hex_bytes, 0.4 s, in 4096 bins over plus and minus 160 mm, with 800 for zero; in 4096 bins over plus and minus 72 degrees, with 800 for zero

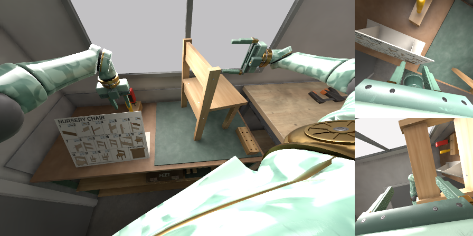R 222 222 521, -100 1 7, 1 100 1, 110. L -255 383 396, -1 100 2, 96 1 28, 44. Base. Head -29 50. Camera 716, 0 77 64, 100 0 0

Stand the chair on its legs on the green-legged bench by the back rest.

done
